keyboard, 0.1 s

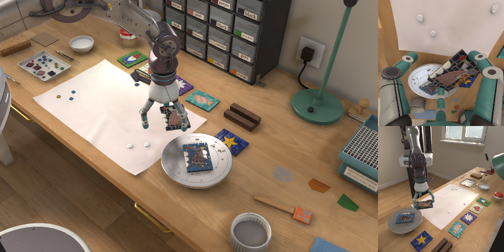R -47 693 750, 0 100 0, 89 1 46, 98, tips 0 -51 124, 50 29 123, -51 29 123. Camera 1561, 2 69 72, 100 -2 0

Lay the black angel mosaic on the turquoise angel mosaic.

> d11 f1 s18 e1 x15
